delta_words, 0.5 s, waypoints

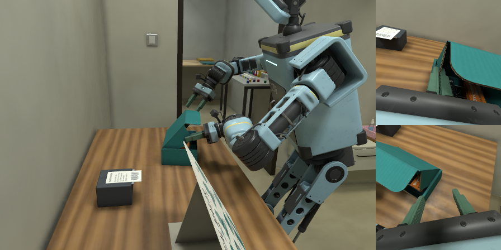R 32 376 1356, -57 76 -31, -63 -17 76, 62. L 11 433 1082, -95 31 0, -1 -2 100, 2. Base. Camera 1333, 1 33 95, 100 -2 0

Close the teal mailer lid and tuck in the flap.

R left 15 up 44 near 86 tipaway 12 ccw 26 tipright 19 L down 2 near 1 tipright 1 close 2 B500500500
